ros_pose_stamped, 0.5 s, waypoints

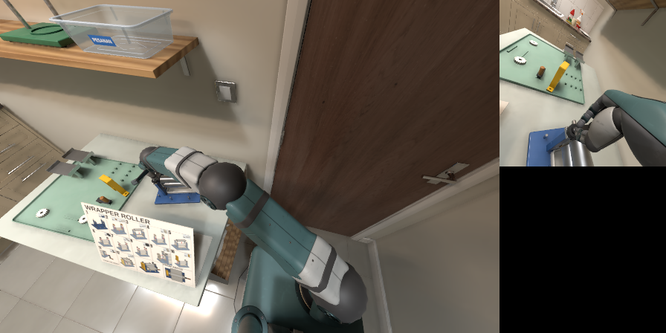R 322 703 166, -7 5 -100, 47 88 1, 0, tips 12 42 121, 16 58 124, 7 44 63. Base. Camera 12 188 804, 59 13 -80, 21 -98 0
pose: {position: {x: 0.3223, y: 0.7032, z: 0.1660}, orientation: {x: -0.244, y: -0.969, z: -0.014, w: 0.040}}
gripper: {position: 0.0000}
thumb: {thumb_x: 0.0122, thumb_y: 0.0415, thumb_z: 0.1206}
index: {index_x: 0.0160, index_y: 0.0578, index_z: 0.1239}
middle: {middle_x: 0.0069, middle_y: 0.0444, middle_z: 0.0632}
base: {forward: 0.0000, left: 0.0000, turn_left: 0.000}

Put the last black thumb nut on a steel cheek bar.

pose: {position: {x: 0.3227, y: 0.7031, z: 0.1658}, orientation: {x: -0.247, y: -0.968, z: -0.015, w: 0.042}}
thumb: {thumb_x: 0.0156, thumb_y: 0.0382, thumb_z: 0.1224}
index: {index_x: 0.0161, index_y: 0.0550, index_z: 0.1238}
middle: {middle_x: 0.0063, middle_y: 0.0444, middle_z: 0.0682}
base: {forward: -0.0001, left: 0.0000, turn_left: 0.001}
